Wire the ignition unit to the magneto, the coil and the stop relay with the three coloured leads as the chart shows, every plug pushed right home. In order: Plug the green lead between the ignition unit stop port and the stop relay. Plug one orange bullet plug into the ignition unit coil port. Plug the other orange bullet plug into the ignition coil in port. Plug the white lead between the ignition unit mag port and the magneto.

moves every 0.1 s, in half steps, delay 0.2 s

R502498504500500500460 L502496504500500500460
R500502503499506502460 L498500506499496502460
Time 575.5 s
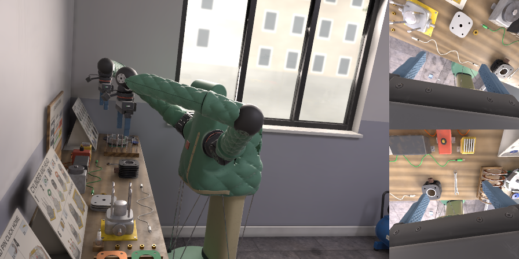C514 R389599733500600500458500591110e396565857 L439598609500600500458500591110e560563578

R499510504496514502460 L494506508499490504460
R498524506495524504460 L487518515500484507460
R496536509494530505460 L479528522500480507460
R496546509494532508471e499512512 L472536529500476507461e464516492
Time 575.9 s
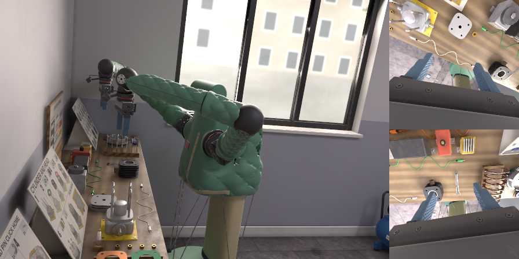C514 R389601733499600499464501593065e396566858 L438599610498600500454499589074e560563578

R496548509494532508500e499510512 L469536530499476509500e463520491
R497550508495532507500e499512509 L470538528499476509500e466510496
R497548508495532507500e495514507 L472536529499476509500e469496502
R496550509494534508500e494514505 L471538531497476510500e465492505
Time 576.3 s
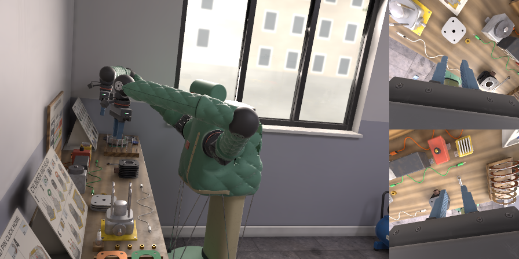C514 R387611734493600496487503599029e397568862 L432607615493600498440497580028e556566577

R496548509494534508500e493512503 L469536530497476510500e464490506
R494550508497532508500e494510498 L469538530497476508500
R494550508497532508500e493510495 L470540528497476508500
R494550508499534509500e491508491 L470540528496476509500
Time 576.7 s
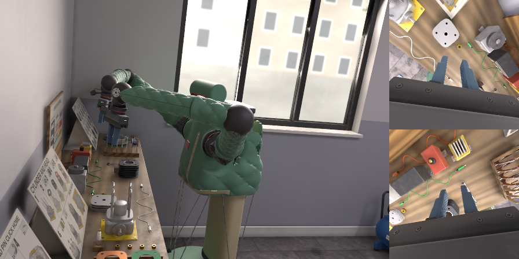C514 R386622735487599495512506599029e397570864 L425616621487599495427494568028e551565578

R496550509499534509500e490508490 L470536528496476509500
R497548508499532509500e489506488 L472536529496478509500e448502505
R497550508499532509500e489506485 L472540529494476508500e441520497
R495550507500534510500 L472552526495476507500e436518501
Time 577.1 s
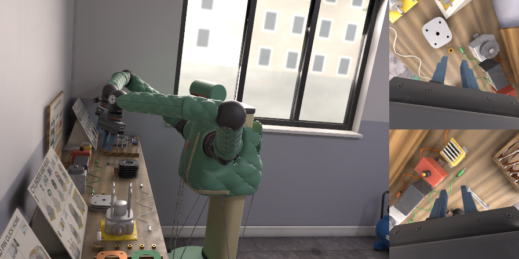C514 R385634737480598498535509593029e397571864 L418625626483598489416491554028e544562580

R495550507500534510500 L469566527495476507500e434504510
R497552508500532510500 L470582528494476508500e428500515
R496558509501532508500 L472592529494476508500e422506516
R497564508501534508500 L474594526494476508500e421534505
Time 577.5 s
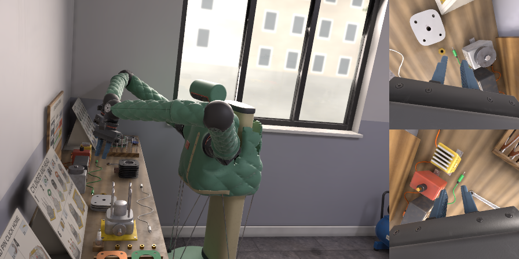C514 R383645738473596504556512582029e395571861 L412637632481596482408489538028e533564580

R498568503501534508500 L478588521494476505500e423550497
R500564503503532510500 L485578514494476505500e433538502
R500550503504532508500 L494562508493476507500e444520510
R503534502503530507500 L501544506494480505500e456510510
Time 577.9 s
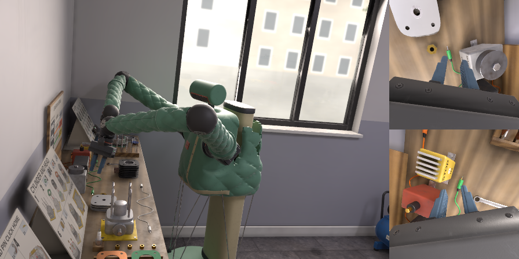C514 R382659739470594512574515566029e391573855 L406658637480595474403486522028e519569582

R503520502503524507500 L502526504495484504500
R503510502502514504500 L502512501498490503500
L502504501499496502500
hold
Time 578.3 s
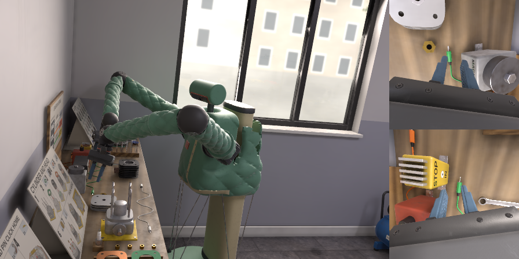C514 R382667739468592521584518551029e388573847 L405666638481593468402483509028e511570584

hold
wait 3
R503494500 L504494501
hold
hold
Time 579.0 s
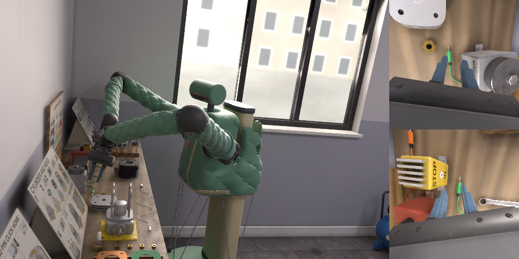C514 R382667739468593521585518550029e388573846 L405667637481593467402483508028e510570584

hold
R502518501 L500518500
R503540500 L500540500e475542490
R503552500 L501552498e475562483
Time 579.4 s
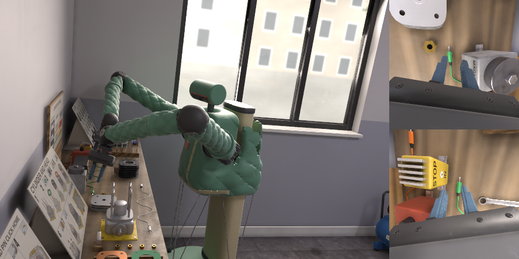C514 R382667739468592521585518550029e388573846 L406667637481593467402483508028e510570584

R503552500 L501554498e477558484
R503536500 L503536500
R503518502 L503518502
R503504502
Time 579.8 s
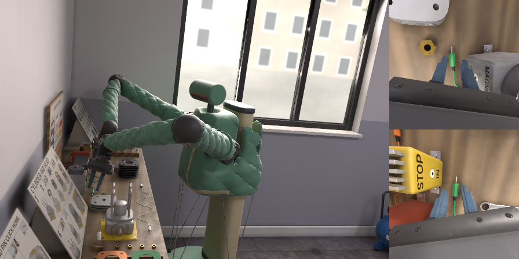C514 R382678739469592521585517550029e385578844 L405678637481593467402483508028e507579581

hold
hold
hold
R502498501500500500471 L500498500500500500472
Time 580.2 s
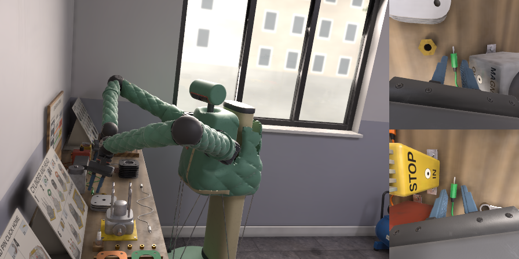C514 R383679739468592521585518550029e384579843 L406679637481593467402483508028e507581580

R502498501 L502498501
hold
hold
hold
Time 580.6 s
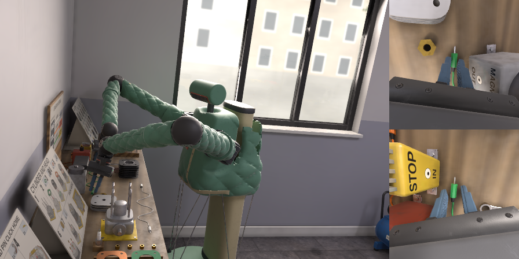C514 R383679739468592521585517550017e384579843 L405679637481593467402483508012e506581580

hold
R502494501 L502496501
R502482501500498500500 L502482501500502500500
R502468501501494498500 L502468504500508500500
R503456502501482498500 L501456516500520497500
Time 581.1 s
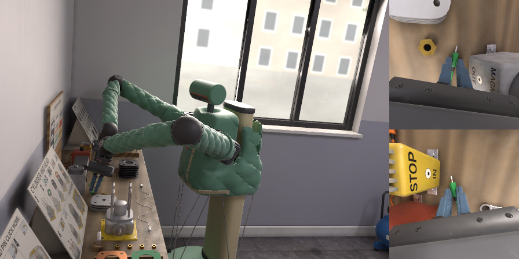C514 R383679739468593521585517550011e384579843 L405679637481593467402483509011e506581580

R504454505502468497500e513488524 L500454532498530496500
R506466509503462495500e512492528 L498462552498536496500
R506480509503462495500e507502525 L497478567499538494500
R506490509503462495500e505510523 L496488575499540494500
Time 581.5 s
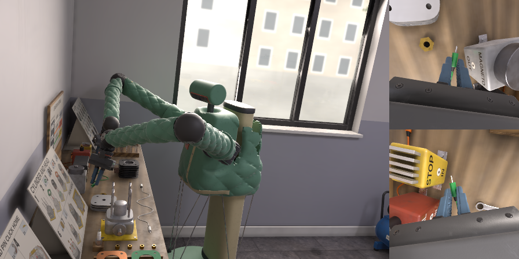C514 R383670740467593517575515564011e387576847 L405671642478593470404485525011e509578581

R505494511504460498500e504512525 L496492578498540496500
R506496509504460498500e504512525 L497492577498540496500
R509494509504460498500e505510523 L497492577496540495500
R507494510505462496500 L499494575496540495500
